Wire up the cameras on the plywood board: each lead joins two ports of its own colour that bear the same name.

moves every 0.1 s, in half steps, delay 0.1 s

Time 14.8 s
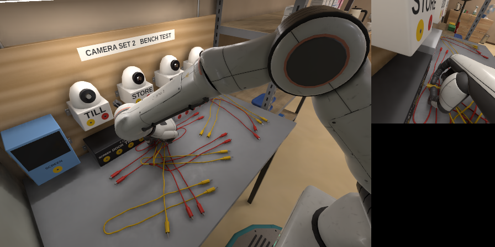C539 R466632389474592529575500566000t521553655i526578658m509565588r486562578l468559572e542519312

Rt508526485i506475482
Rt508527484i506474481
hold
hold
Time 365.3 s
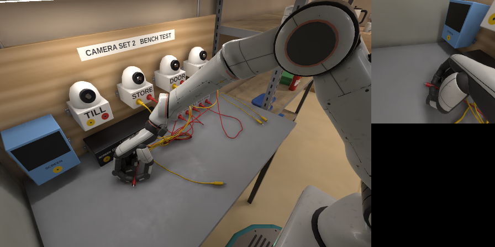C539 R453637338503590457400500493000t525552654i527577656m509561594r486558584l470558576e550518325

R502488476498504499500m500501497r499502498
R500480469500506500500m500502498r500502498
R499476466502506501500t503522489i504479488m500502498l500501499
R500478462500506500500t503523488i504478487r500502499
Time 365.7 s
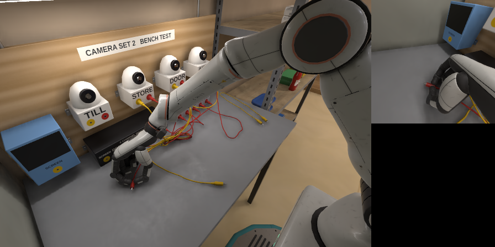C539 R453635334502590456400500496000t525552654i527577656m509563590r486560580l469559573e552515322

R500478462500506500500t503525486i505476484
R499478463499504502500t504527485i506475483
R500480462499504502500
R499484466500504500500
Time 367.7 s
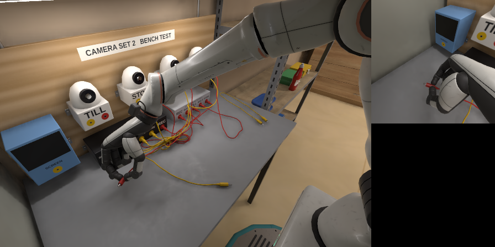C539 R453614324507582443405523521000t524552655i526577657m509564589r486562579l469560571e559506312

R505476517496524473500
R503478515499526473500
R503478515502526476500
R503480515503526477500
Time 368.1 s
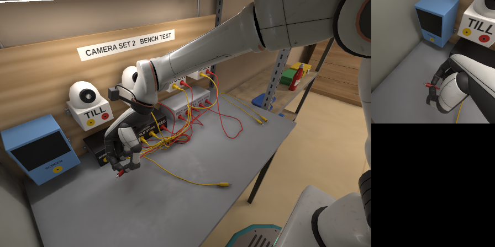C539 R454609328511577437420545540000t525552655i527577657m509564589r486562579l469560571e559506312

R501480514505528478500
R503480513506528479500
R503480513506528479500
R503482513508530481500
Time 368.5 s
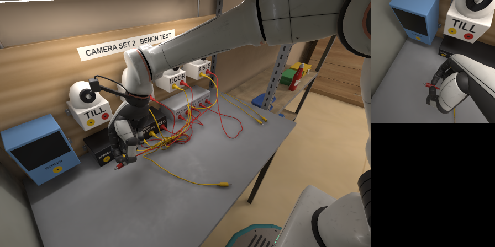C539 R454605331510577436439555557000t524552655i527577657m509564589r486562579l469560571e559506310

R501484511510530482500
R501482511511530483500
R503482513513530487500
R502482510513530487500
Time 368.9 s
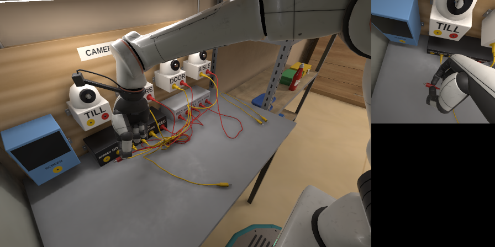C539 R454602334506579439459558571000t524552655i527577657m509564589r486562579l469560571e558506308

R501484511514530489500
R500484510516530490500
R500484510518530491500
R500484510516530493500
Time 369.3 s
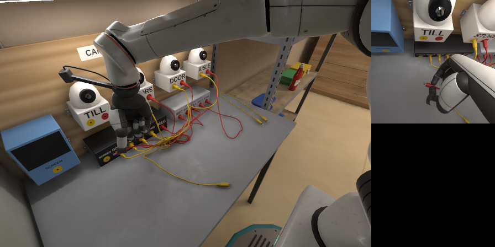C539 R454598338498585448486552585000t524552655i527577657m509564589r486562579l469560571e558505305

R500486510517532495500
R500486510518532497500
R500486510520530498500
R498486512521528499500
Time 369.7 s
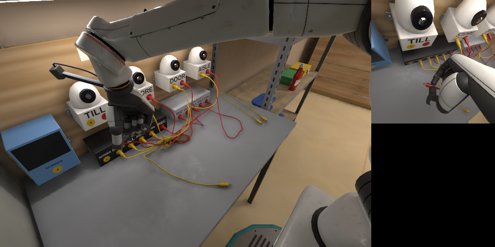C539 R453596341491591459507542591000t524552655i527577657m509564589r486562579l469560571e557505303

R497488510521528499500
R497488510522530502500
R495490512522530502500
R494490513522528505500
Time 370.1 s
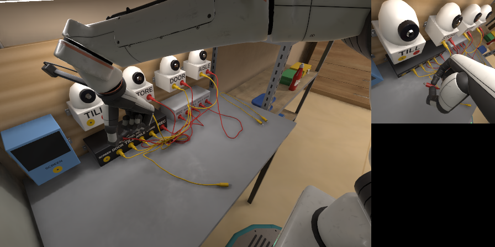C539 R451594345482596479531526591000t524552655i527577657m509564589r486562579l469560571e556505300

R493492512523526506500
R493492512525526507500
R490494512524526509500
R490496515524526509500
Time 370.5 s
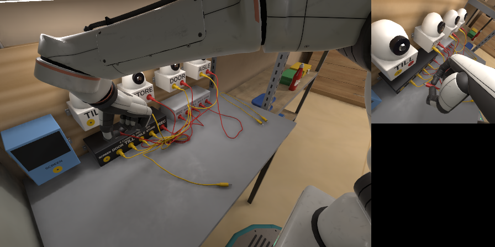C539 R449592349475597501549512586000t524552655i527577657m509564589r486562579l469560571e552507298

R489496517524526512500
R485496519525524513500
R480498525523522513500
R480498525517516511500
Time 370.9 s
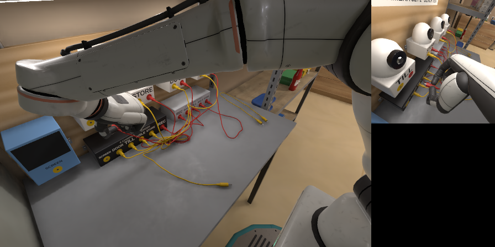C539 R445591354469592524565502576000t524552655i527577657m509564589r486562579l469560571e547511296

R490498515508508506500
hold
hold
hold
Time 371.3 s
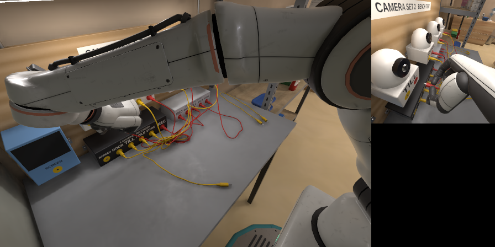C539 R442591358467588533570500571000t524552655i527577657m509564589r486562579l469560571e543514296

R495496506497504497500
R487494513495508493500
R482494516492508491500
R483494514491506492500
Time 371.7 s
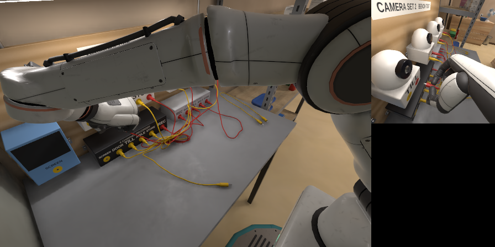C539 R441590360470590532572500569000t524552655i527577657m509564589r486562579l469560571e540517297

R487494513495504496500
R491496511
R495496509
R496496507
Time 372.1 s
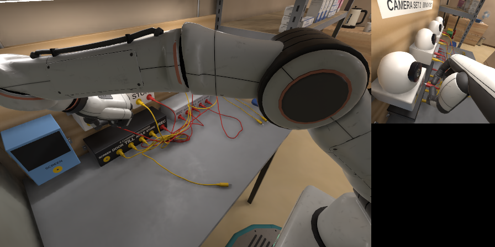C539 R437590362474592529575500566000t524552655i527577657m509564589r486562579l469560571e534524300

R498498506
R499496504
hold
hold
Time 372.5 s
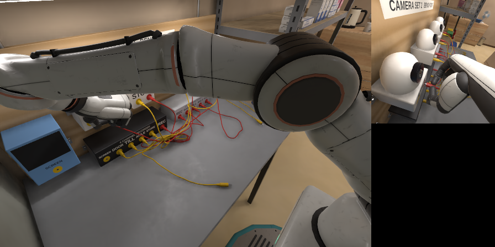C539 R437590363474592529575500566000t524552655i527577657m509564589r486562579l469560571e533525300

hold
hold
R497494503498500499500
R495494503497500497500
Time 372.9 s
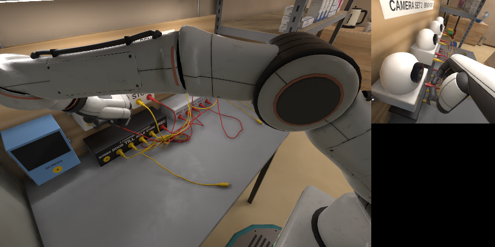C539 R437590363474592529575500566000t524552655i527577657m509564589r486562579l469560571e533525300

R492498506502498501500
R491498508505496504500
R487494510500500500500t506526485
R486492511495502496500
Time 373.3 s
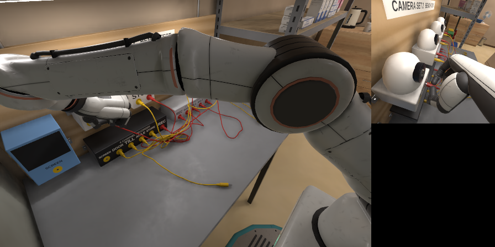C539 R436590364474592529574500567000t524553655i526578657m509564589r486562579l469560571e532526301

R491496508498500499500
R494498508505496504500t505525485
hold
hold
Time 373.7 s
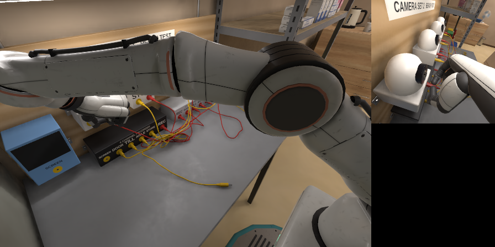C539 R435590365474592529575500567000t523553654i526578657m509564589r486562579l469560571e531528301

hold
R497498503t504521488i504478486
R502498501t502508496i502491495
R502498501500498500500t500499500i499500500
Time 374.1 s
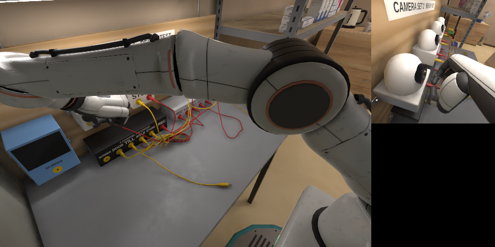C539 R435590365474592529574500567000t523553654i527578657m509564589r486562579l469560571e531527301

R501496498i499501500
R513486487500498500500t500498500i500501500
R529476474500496500500t500498500i500501500
R550470461500490500500t500495500i500505499m500499502r500499501l500499501
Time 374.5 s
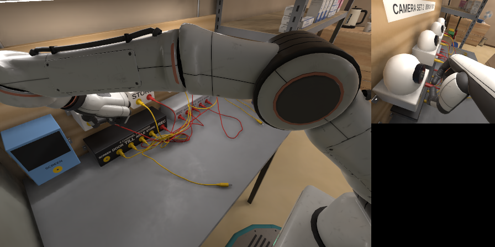C539 R436588363473592529573500568000t523551655i526580658m509564589r486562579l469560571e533525300

R568474455500484500500t501490500i499511499m500499508r500497506l501498505
R582482456500480500500t500486502i498515499m500497510r500498505l502496506
R590492463498478499500m500498510r500498509l501499506
R597502473497476497500t500495500i499506500m499500508r500499506l500499503
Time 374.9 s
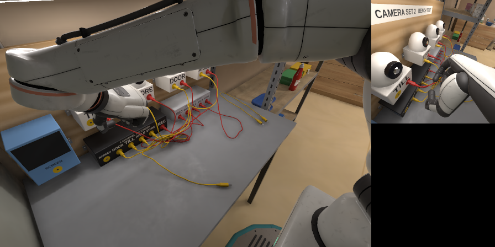C539 R448584354469591527565500576015t524541655i525591657m509562596r486559584l469557576e551508295

R605510485500472497500r500500505l500500502
R611514500500470497500m500501503r500500503l501500502
R612516512498468496500t500500499r500500503l501500502
R612518524498466496500m500500501l500500502
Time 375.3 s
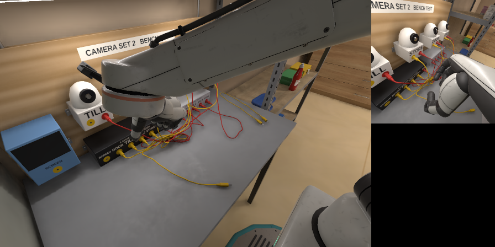C539 R470586351465592519548500588023t523536655i524597657m509562604r486558591l469556580e577495292

R608520532498466499500r500499502l500500503
R607522536498464499500
R604520541500464497500l501500502
R595518544501466498500
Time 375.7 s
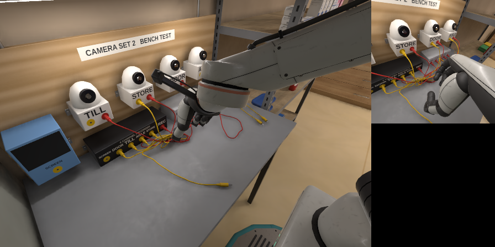C539 R496591357461592507518501598023t524536654i524597657m509562605r486557594l469556584e605492287

R587520545501466498500
R574518540501472498500
R556512533501478498500
R542508527501484498500
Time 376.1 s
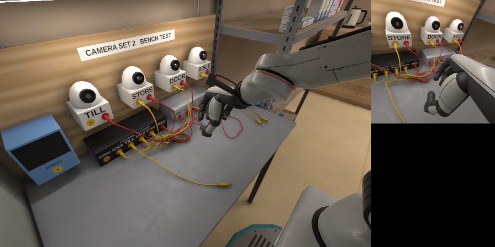C539 R513596365461592497494500600023t524536654i524597657m509562605r486557594l470556584e617494276

R535506524501486498500
R532506521501488498500
R529506518500490500500
R527506517500490500500
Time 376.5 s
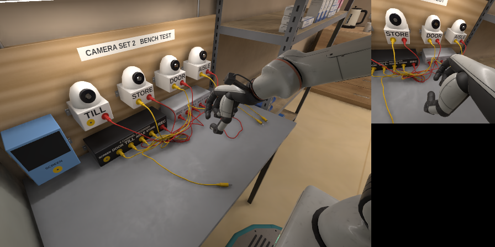C539 R521597370462592493483500599023t524536654i524597657m509562605r486557594l470556584e616495272

R526504516501490498500
R526506516501490498500
R523506516500490500500
R526508519500488500500
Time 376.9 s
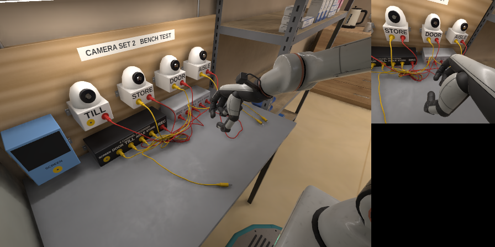C539 R526599373463592491475500597023t524536654i524597657m509562605r486557594l470556584e613494271

R529508521500486500500
R533510522500486500500
R538510526500484500500
R543512533501480498500
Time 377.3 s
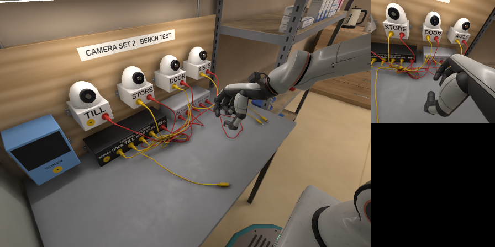C539 R533601377464592486466500594023t524536654i524597657m509562605r486557594l470556584e608493273

R551516539501476498500
R562520548500470500500
R574524558500466500500
R580526563500464500500
